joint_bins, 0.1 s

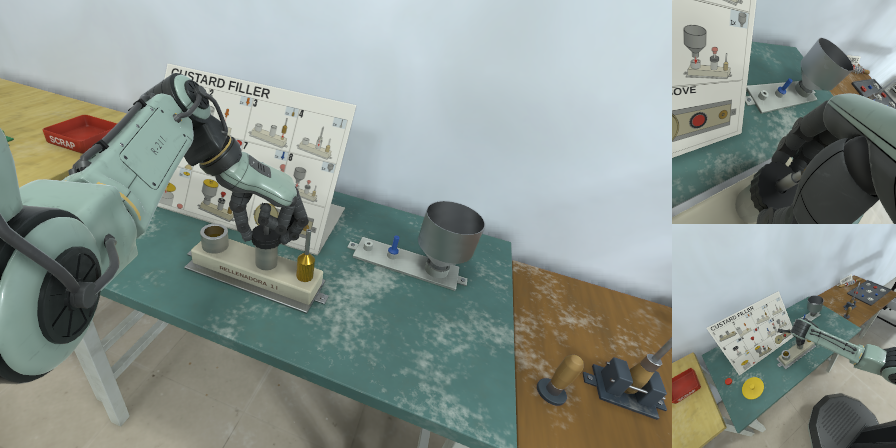R joints -22 3 91 -36 -87 79, 541 60 119, 1 0 -100, 55 -84 0, 45, tips 20 22 149, 31 86 150, 7 85 150, -14 52 67. Torso joints 827. Camera 56 -210 545, 78 23 -58, 36 -93 11

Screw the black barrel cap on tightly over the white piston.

128 139 114 129 110 158 67 128 128 128 128 128 128 128 128 128 128 128 128 128
